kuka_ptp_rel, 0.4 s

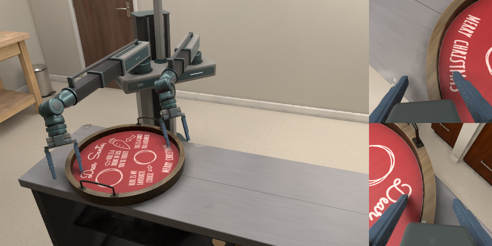R joints 45 148 159 26 -66 -50, 684 -677 866, 57 -1 -82, -2 -100 0, 80. L joints -38 119 127 -23 -62 42, 694 -238 867, 57 -2 -82, -4 -100 -1, 80. Torso joints 574. Camera 1576 -649 1542, -76 38 -52, 45 89 -1

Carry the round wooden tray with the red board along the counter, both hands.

R: PTP_REL {A1 0.06, A2 -0.6, A3 -0.6, A4 0.37, A5 0.24, A6 -0.18}
L: PTP_REL {A1 -0.05, A2 -0.9, A3 -0.9, A4 -0.43, A5 0.36, A6 0.23}
SET_torso({t1 33.1})
